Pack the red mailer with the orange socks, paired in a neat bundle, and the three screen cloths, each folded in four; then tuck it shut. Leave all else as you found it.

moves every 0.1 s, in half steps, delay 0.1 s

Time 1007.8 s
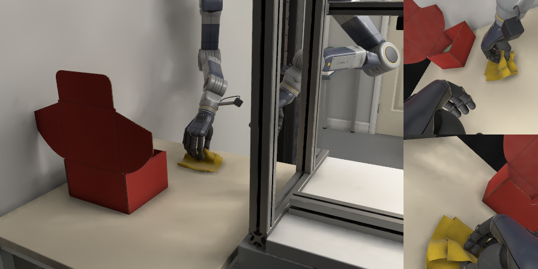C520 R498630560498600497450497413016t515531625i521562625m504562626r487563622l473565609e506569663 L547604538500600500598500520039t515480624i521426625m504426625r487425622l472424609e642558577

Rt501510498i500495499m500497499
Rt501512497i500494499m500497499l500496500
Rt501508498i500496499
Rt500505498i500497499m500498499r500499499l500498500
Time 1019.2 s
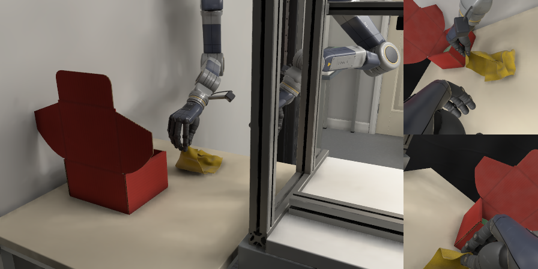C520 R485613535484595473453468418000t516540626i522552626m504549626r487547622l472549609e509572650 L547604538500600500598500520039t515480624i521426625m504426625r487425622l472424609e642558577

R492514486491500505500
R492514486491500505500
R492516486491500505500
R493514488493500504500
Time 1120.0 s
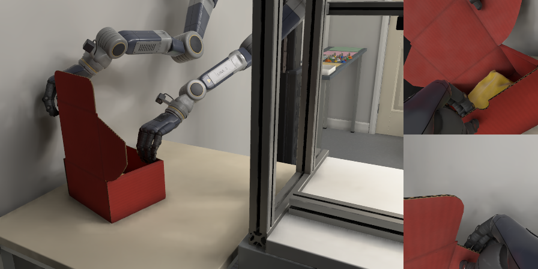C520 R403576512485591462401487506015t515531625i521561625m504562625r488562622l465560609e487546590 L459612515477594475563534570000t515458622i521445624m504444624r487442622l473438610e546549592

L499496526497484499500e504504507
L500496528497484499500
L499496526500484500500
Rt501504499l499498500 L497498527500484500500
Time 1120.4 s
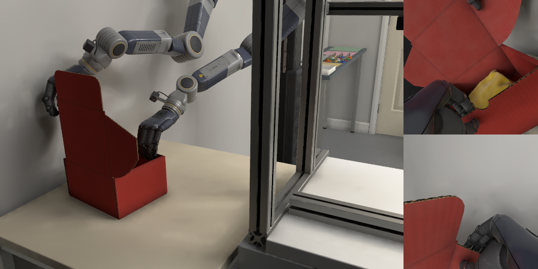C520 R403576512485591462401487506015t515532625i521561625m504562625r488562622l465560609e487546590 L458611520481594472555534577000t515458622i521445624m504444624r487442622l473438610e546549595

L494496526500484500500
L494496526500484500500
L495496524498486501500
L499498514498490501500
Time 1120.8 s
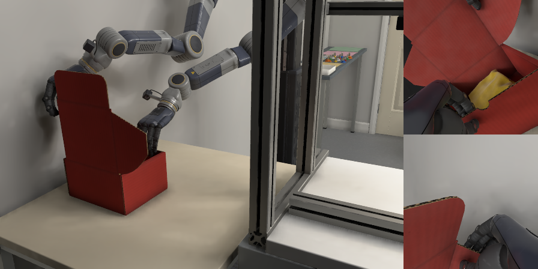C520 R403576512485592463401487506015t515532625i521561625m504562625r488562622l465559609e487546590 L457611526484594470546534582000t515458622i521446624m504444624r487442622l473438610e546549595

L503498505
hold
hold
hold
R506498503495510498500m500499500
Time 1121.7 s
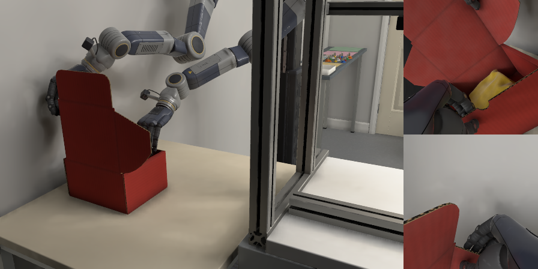C520 R404576513482589458402490519015t515531624i521561625m504561625r488562622l465559609e489546590 L456612527485594470544534583000t515458622i521446624m504444624r487442622l472438610e545548595

R510494506488522495500t502506499
R514492504486524496500t501506499i500498499m500499500r500494500l505497500
R516494505484526495500t501510497i500495498m500498499l507498500e497502502
R516494505484528495500t501514496i500493498m500497499r500496500e490502506
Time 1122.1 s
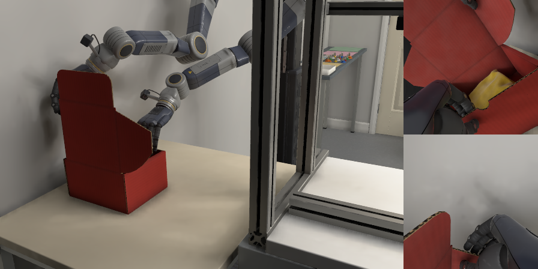C520 R406575514478585453407496536013t515532624i521560625m504560625r488558622l467559610e491547589 L456612527485594470544534583000t515458622i521445624m504444624r488443622l472438609e545548595

R516494505484528495500t501512496i500495499e496498500
R518496499484524495500t501508498i500499500m500499500r500501500l501499499e498496497 Lt503481492i499512496m500505498l501503500
R520498498484522495500t501500500i500505501m500503501r500504500l501502499e495496498
R518498499484522495500t500495501i500507502m500504501r500505500l501503500e496496497
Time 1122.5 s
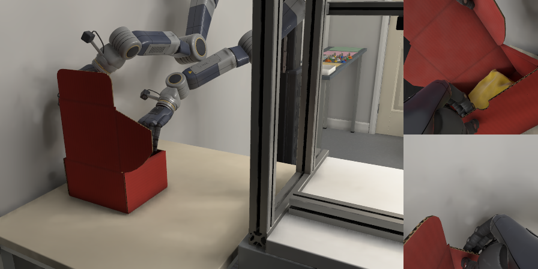C520 R409575514471580447415505553006t515536623i521555624m504558624r487557622l471560610e490548590 L456612527485594469544534583000t515458623i521446625m504444624r488443622l472438610e545548595

R518498499485520497500t500495501i500507502m500504501r500505500l501504500e498496497
R520500495487516498500t500496501l501503500e498496497
R519502494489512497500m500502500r500502500l500503499e496496497
R519502494488510495500e496498497
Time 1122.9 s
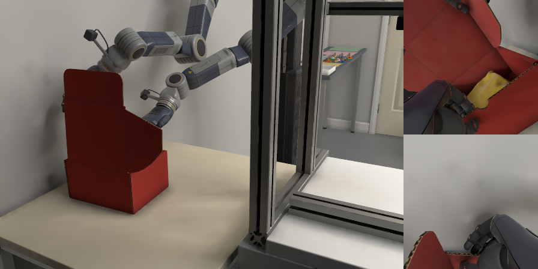C520 R412575512466575443424513563017t515531624i521563626m504562625r487563622l473567610e490548591 L456612527485594469543534583000t516458623i520445625m504444624r488444622l473440610e545548595

R517502493488510495500e496496497 Lt503480491i500513494r500502499
R516502491491510496500l499498500
R516502491491508496500t500501500
R515502489491508496500l499497500 Lt502481491l500502499
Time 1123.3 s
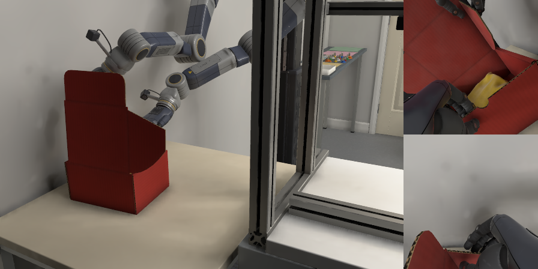C520 R414575510464571440429520567019t515530625i521563626m504564625r487564622l473568609e490547590 L456612527485594469543534583000t516458623i522445625m504445624r488444622l473441609e545548595

R513504490491510496500i500499500m500499500r500499499l499496500 L503496501
R511502491488512495500t500501500e493490492
R509502492485514494500t500501500i500498500m500501500r500499500l499499500
R507500492484516493500i500499500m500499500l499498500 Li498515493r500500501
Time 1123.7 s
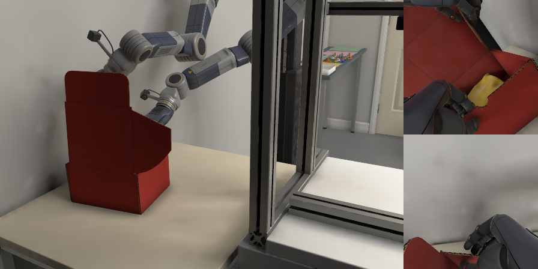C520 R416576508461568438435528571017t515531625i521562626m504563625r487563621l473565609e490546589 L456612527485594469543534584000t516457623i522444625m504445624r488445621l473443608e545548595

R507500492486514492500 Lm500503498r500502499
R507500496493510495500
R506500499497504499500 Lt501482492r500503499
Rt500501499
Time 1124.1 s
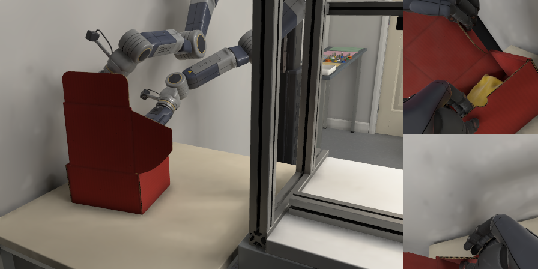C520 R417576507458565436443537574016t515531625i521561626m504562625r488563622l473564609e490544587 L456611527485594469543534583000t516457622i520444625m504445624r488446621l473443608e545548595

R503498501l498499500
Rt501502499
hold
Rt501502500
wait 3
R505498502t501502500
hold
hold
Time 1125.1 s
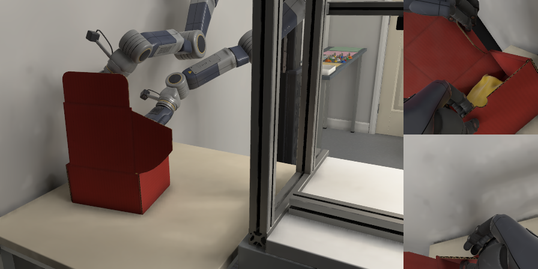C520 R417576506458564436443536574015t515531624i521561626m504562625r488562622l472564609e490544587 L456611527485594469543534583000t516457623i520444625m504445624r487446622l473443608e545548595

Rt501502500
hold
Rl498500501
Rt501499499i500503499m500502500r500502500l498503501
R502498503
R500500504t500495499i500505500m500505500r500505500l500504500
R499500507l500504499 Lt500482492i500516493
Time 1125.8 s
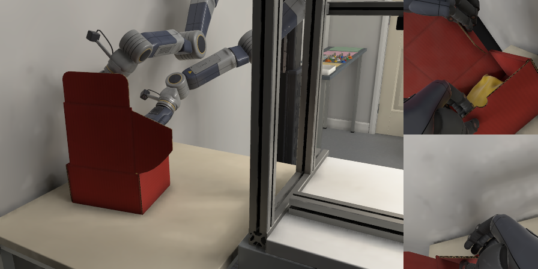C520 R417576507458564436443536574018t516531624i521564625m504564625r487564622l471567610e490544587 L456612527485594469543534583000t516457623i520444625m504445624r487446622l473443608e545548595

R499500507t500494500i500505500m500505500r500505500l500505499
R499500507t500496501l500505499
R501500506t500494501i500505500m500505500r500505500l501507499
R501500506
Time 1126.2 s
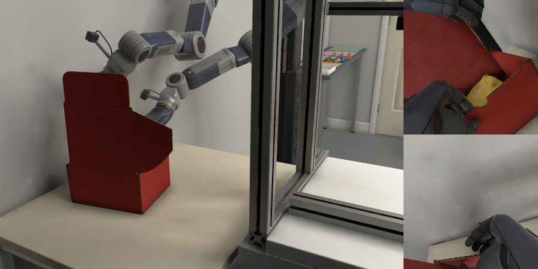C520 R416577508458564436443536574030t515524624i521569625m504569625r487570622l473574609e490545588 L456612527485594469543534583000t515457623i519444625m504445624r487446622l473443608e545548595

R498500505t500495500i500505500m500505500r500505500l501506500
R498500505
R499500507t500495500i500505500m500505500r500505500l501504500
R499500507i500504500l500504500
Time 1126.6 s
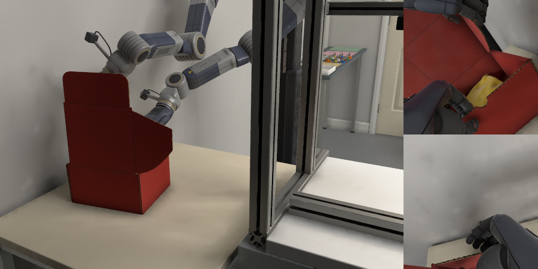C520 R415578509458564436443537574040t515519625i521575625m504575625r487575622l474581609e490545589 L456611527485594469543534583000t515457623i519444625m504445624r487446622l473443608e545548595

R501500506t500494500i500505500m500505500r500505500l500504500 Li501517492m500502499r500501500
R501500506t500496500i500504500l500504500
R498500505t500495500i500505500m500505500r500505500l500505499
R498500505m500504500l500504500 Li498516493
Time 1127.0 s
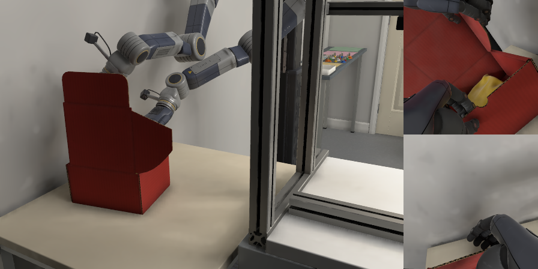C520 R414578510458564436443537574052t515513625i521580625m504580625r488581622l475586609e490546589 L456611527485594469543534584000t516458623i522445625m504445624r487446622l473443608e545548595

R500498504l499501500
Rl499498501
R504498503t500499500l499497501
Rl498497501
hold
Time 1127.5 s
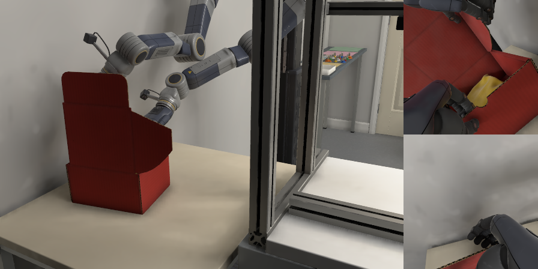C520 R414578510458564436443537574057t515511625i521583625m504583625r488584622l474588609e490546590 L456611527485594469543534584000t516457623i520444625m504445624r487446622l473443608e545548595

hold
Rl499499500
hold
Rt500497500i500503500m500503500r500503500
R500498504l500500501
R498500505t500495500i500505500m500505500r500505500l499508499
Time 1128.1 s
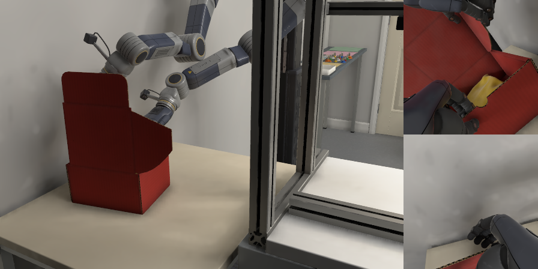C520 R414578510458564436443536574059t515510625i521584625m504584625r488584622l472585609e490547590 L456611527485594469543534584000t516457623i520444625m504445624r487446622l473443608e545548595

R499500507m500503500l500506499 Lt499482492i499517492
R501500506t500495500i500505500m500505500r500505500l500506498
R500500504
R500500504t500495500i500505500m500505500r500505500l500503499
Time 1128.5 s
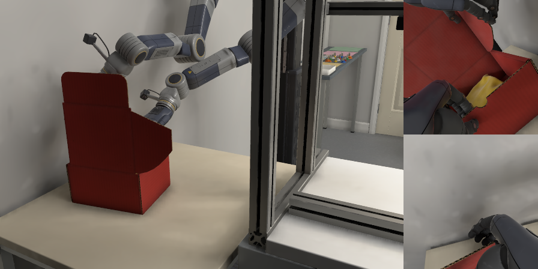C520 R413579511458564436443537574069t515505625i521589625m504589625r487590622l472593608e490547591 L456611527485594469543534584000t514457623i518444625m504445624r487446622l473443608e545548595

R501500506
R499500507t500495500i500505500m500505500r500505500l500504498
R498500505
R498498505t500495500i500505500m500505500r500505500l500504498
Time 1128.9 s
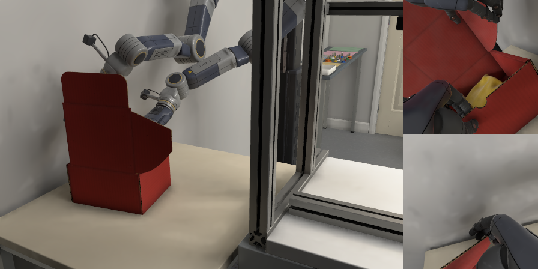C520 R412579512458564436443537574080t515499625i521594625m504594625r488595622l472596607e489548591 L456611527485594469543534584000t514457623i517445624m504445624r487446622l473443608e545548595

R501500506
R501500506t500495500i500504500m500505500r500504500l500503498
R498500505i500503500l500502499
R498500505t501496499i500504500m500505500r500505500l500503498
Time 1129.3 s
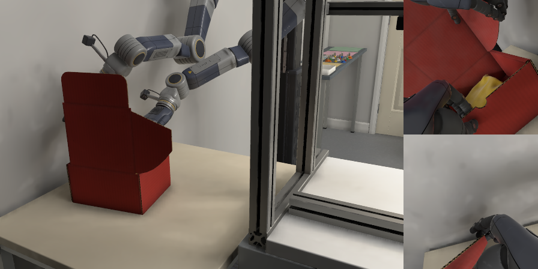C520 R412580513458564436443537574091t515494625i521600625m504600625r488600622l472600605e489548592 L456611527485594469543534583000t514457623i517445624m504445624r487446622l473443608e545548595

R501500506
R501498506
Rt500499500
hold
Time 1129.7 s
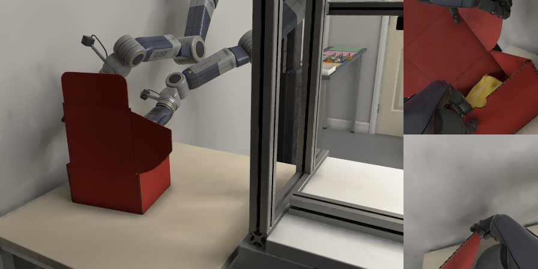C520 R411580514458564436443537574096t515490624i521602625m504604625r487605622l472602603e489549592 L456611527485594469543534583000t514457623i517445624m504445624r487446622l473443608e545548595

hold
Lt502482491m500501500
R503498501
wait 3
R504494507
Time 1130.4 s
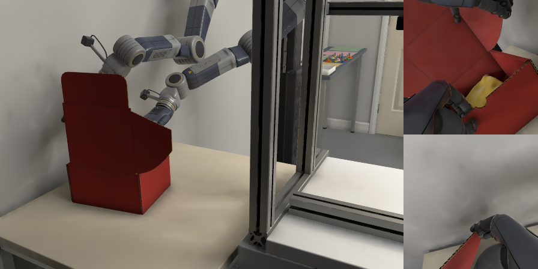C520 R411580514458564436443537574096t515489624i521602625m504604625r487605622l472603603e489549592 L456611527485594469543534583000t514457622i517445624m504444624r487446622l473443608e545548595

R507492512
R506492515
R505490513
R505490513
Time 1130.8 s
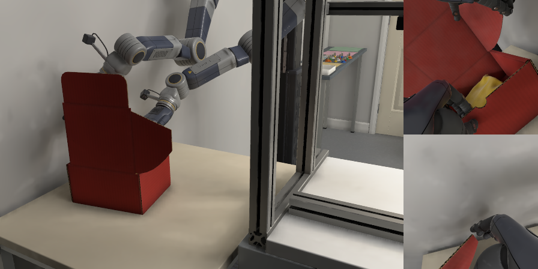C520 R411579516458564436443537574096t515489624i521602625m504604625r487605622l472603603e490550594 L456611527485594469543534583000t514457622i517445624m504444624r487446622l473443608e545548595

R505492513
R505492513
R504492511
R504494507
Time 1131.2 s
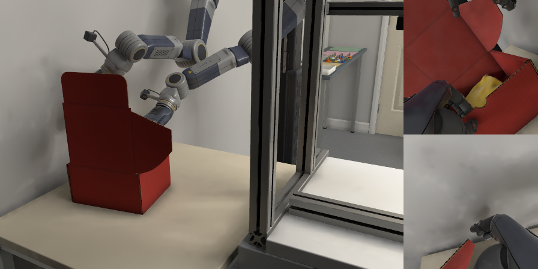C520 R412578519458564436443537574096t515489624i521602625m504604625r487605622l472603603e491552595 L456611527485594469543534583000t514457622i517445624m504444624r487446622l473443608e545548595

hold
Lt502482492r500501500
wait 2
R503496501 Lr500499500
R504488500502494503500
R505476497508486507500e491500505
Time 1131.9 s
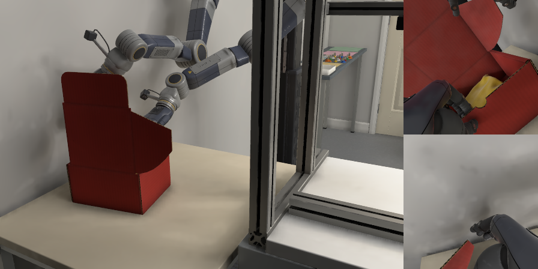C520 R412577519459564436443536573096t515489624i521602625m504604625r487605622l472603603e491552596 L456611527485594469543534584000t514457622i517445624m504444624r487446622l473443608e545548595

R509466492513478511500e483500507 Lm500502499r501505498
R515456487518470515500e479502512
R525450484524462519500e477504513
R537448484530456520500e475504516
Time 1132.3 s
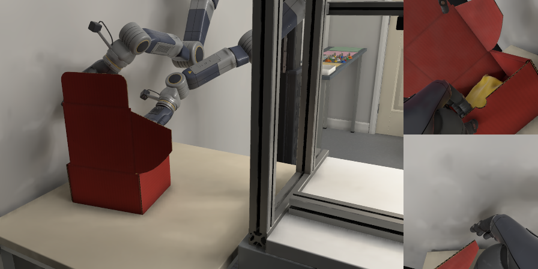C520 R414569517464568436427522564096t515489624i521602625m504604625r487605622l472603603e488553598 L456611527485594469543534583000t514458622i517445624m503445624r488447622l473443608e545548595

R547452482533452523500e472504520
R559462483537448525500e473502522
R567472485539448524500e476502523 Lr500502499
R571480492538450522500e477502520
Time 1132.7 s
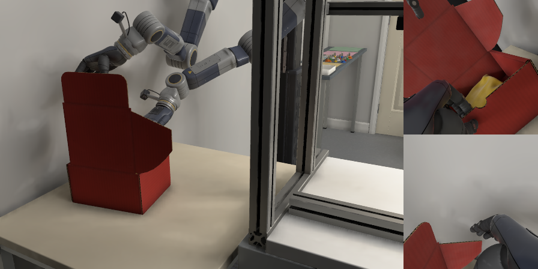C520 R425561513474579444406494535096t515489624i521602625m504604625r487605622l472603603e483554602 L456611527485594469543534583000t514458622i517445624m503445624r488447622l473443608e545548595

R570490495537452521500e479504519
R564498499533458518500e482502517
R554500502526468513500e486500512
R539502503517478509500e492500509
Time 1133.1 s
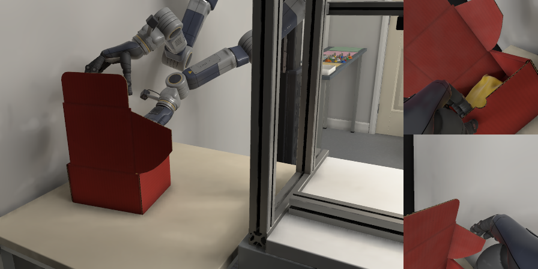C520 R439560513478588458403475498096t515489624i521602625m504604625r487605622l472603603e478555606 L456611527485594469543534583000t514458622i517445624m503445624r487447622l473443608e545548595

R524502502510486506500e494500506
hold
hold
R504496500500498500500t500502501m500499500l500498502
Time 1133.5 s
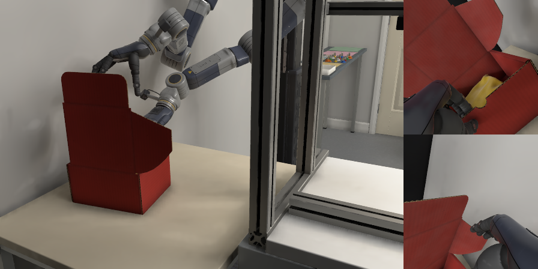C520 R443560513478590462405472488096t515489624i521602625m504604625r487605622l472603603e477555608 L456611527485594469543534583000t514458622i517445624m503445624r487447622l473443608e545548595

R517496490504488503500t500504501i500501500r500496500
R530496481509478504500t500511503i500497501m500497501r500494500l500497502
R537494477512474505500t500505500i500497500m500495500r500496500l500499501
R537494477511472508500i500497500m500492500r500496500l500498501 Lr500501500
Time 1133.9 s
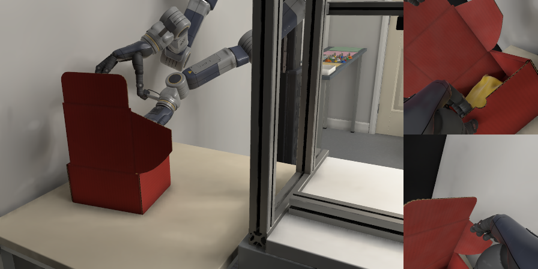C520 R447560511480591464407471477090t515497625i521601626m504602626r488601622l472600604e477555608 L456611527485594469543534583000t514458622i517445624m503445624r487447622l473443608e545548595

R536494478511472508500t500500498i500494499m500497499r500496500l500496502
R537494479512474505500t499502500i500496499m500496500l500496502
R538494478512474505500t499505500i500495498m500495500r500496500l500496502
R537494477510472506500t500506500i500494499m500491500r500492500l500496502
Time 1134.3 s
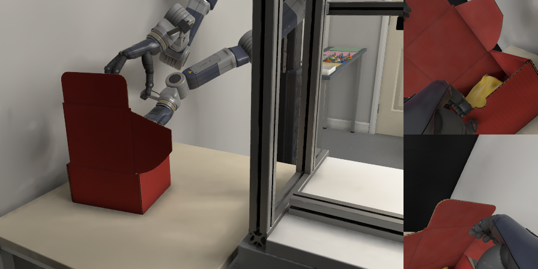C520 R454559506483593469416470456081t515499624i521592626m504596625r488596622l473596607e476553605 L456611527485594469543534583000t514458622i517445624m503445624r487446622l473443608e545548595

R537496477510472506500t500504500i500497500m500495500r500496500l500496502
R536496475510472506500t500504500i500495500m500495500r500496500l500496501
R535496473512474505500t500505500m500495500r500496500l500496501
R536498470511474503500i500496500m500495500l500496500
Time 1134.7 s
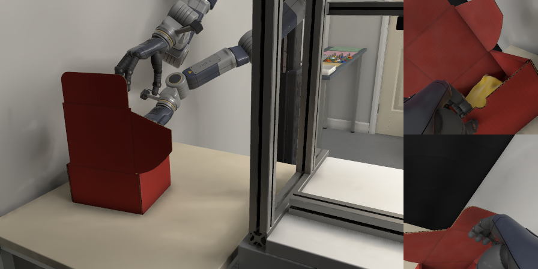C520 R462559500485595473428471437068t515505625i521587626m504588625r488590622l473589609e476551603 L456611527485594469543534583000t514458622i517445624m503445624r487446622l473443608e545548595

R538498469508472502500t500504500i500497500m500496500r500496500l499499500e491478480
R535498469508472502500i500498500m500499500r500494500l499498499
R532498468508474502500t500511500i500494500m500497500
R535500469508474502500t500504500i500495500m500495500r500495500l499502498
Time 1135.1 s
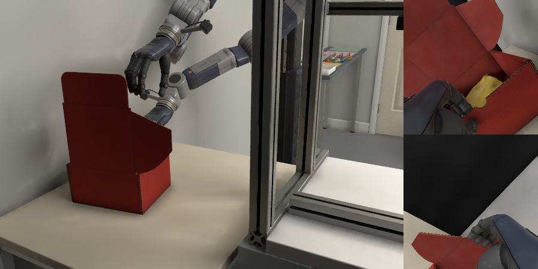C520 R469559493488597478444475421059t515510624i521583626m504584625r488584622l473583611e474546598 L456611527485594469543534583000t514458622i517445624m503445624r487446622l473443608e545548595

R537500468510474501500t500503500r500497500l499499499
R534498467510474501500t500504500i500497500r500496500l500496500
R530500467507474501500t500502500m500497500l500496500
R524502468505474502500t500505500i500497500r500497500l500496500 Lt503482492i503516493
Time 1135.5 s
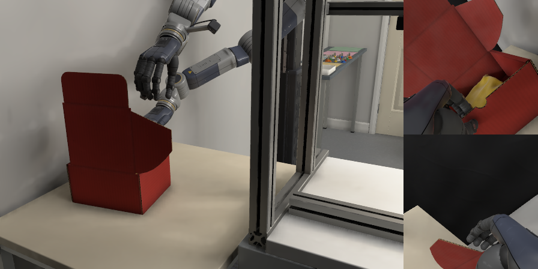C520 R476559486491598483461481410047t515516625i521578626m504579625r488579622l473581609e475541592 L456611527485594469543534583000t514458622i517445624m503445624r487446622l473443608e545548595

R510506469505474502500t501512498i500492499m500495499l500498500
R496508468504474500500t500503500i500498500m500499500r500497500l500498500
R489510472503478498500t500509498i500494499m500496499 Li499513494
R486512476503482498500t499495500i500502500m500499500l500499500
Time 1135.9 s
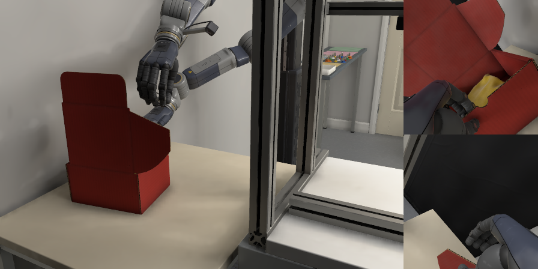C520 R477561479493599486479485403035t516524624i521572625m504576625r488576622l473578609e476535587 L456611527485594469543534584000t516458622i522445625m503445624r487446622l473443608e545548595

R488512484502488499500t500495500
R493512492500492500500t500494501
R499512498
R503510501
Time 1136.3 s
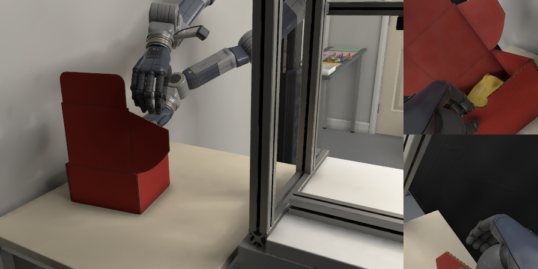C520 R475564476495599487487487402039t515520624i521574625m504574625r488575622l473577609e476532585 L456611527485594469543534583000t516457622i521444625m503445624r487446622l473443608e545548595

R504506503
R504502503
hold
hold
R501518502
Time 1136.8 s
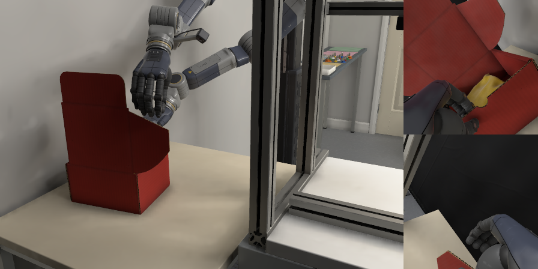C520 R475566475495599487487486402039t515519624i521574625m504574625r488575622l473577609e477532585 L456611527485594469543534583000t516457622i521444625m503445624r487446622l473443608e545548595

R497538502
R497546502
R497540502500502500500 Lt500483493i500515494
R500532504
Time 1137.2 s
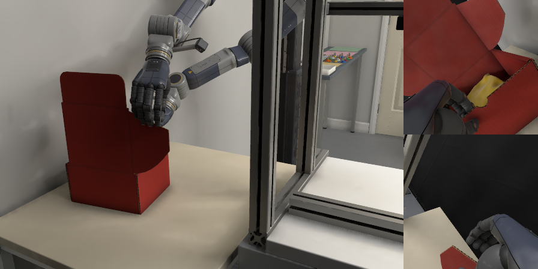C520 R474572475495599487487487402039t515519624i521574625m504574625r488575622l473577609e478534586 L456611527485594469543534583000t516457622i521444625m503444624r487446622l473443608e545548595

R503524505
R504520507 Lt500482492i497513494
R504518507
R504512511498496501500
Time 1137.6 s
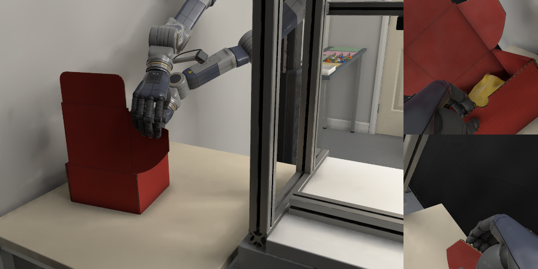C520 R474579476495599487486487402039t515519624i521574625m504574625r488575622l473577609e478536587 L456611527485594469543534584000t517457623i523444625m503445624r487446622l473443608e545548595

R505504518497490502500 Lt499482492i499515493
R506500519497488504500
R506502519497488504500e487510517
R506502519497488504500
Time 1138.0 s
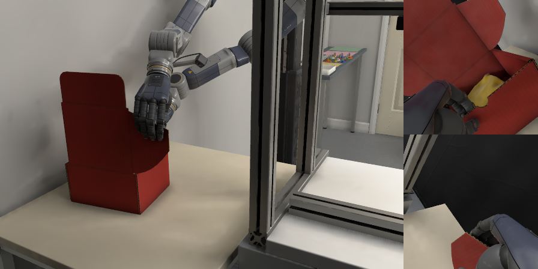C520 R474581479495599485492485401040t515519624i521574625m504574625r488575622l473577609e477540590 L456611527485594469543534583000t516457623i522444625m503444624r487446622l473443608e545548595

R506502519497488504500
R506502519497488504500
R506502519497488504500i501500500
R506502519497488504500
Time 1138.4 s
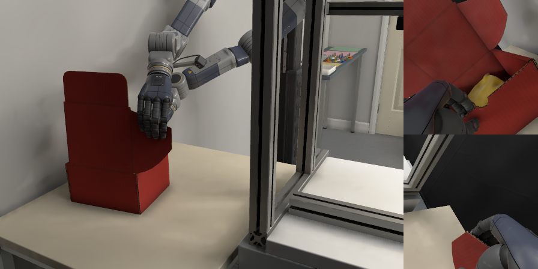C520 R475581482493598483502483402040t515519624i521575625m504574625r488575622l473577609e475543595 L456612527485594469543534584000t516457623i522444625m503444624r487446622l473443608e545548595

R506504519497488502500
R505502518497488504500i500498500
R503502517498486505500
R502504515498484505500i500497500
